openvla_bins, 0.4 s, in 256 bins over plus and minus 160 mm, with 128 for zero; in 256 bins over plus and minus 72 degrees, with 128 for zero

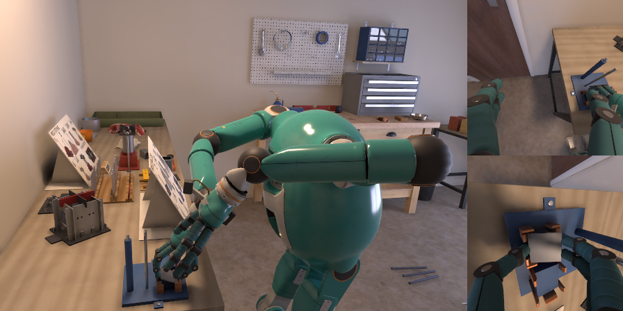R -176 325 1021, -46 87 17, -85 -39 -35, 46, tips 0 -31 145, 12 32 146, -12 31 146. L -116 187 760, -68 72 16, -8 -29 95, 126, tips 0 75 145, 12 -74 147, -12 -74 147. Base. Camera 1463, 4 -96 -29

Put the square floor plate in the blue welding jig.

128 132 129 128 128 128 65 128 118 130 128 134 129 128 134 129 128 128 128 128 128 128 255 128 128 128 128 128 128 128 128 128 128 128 128
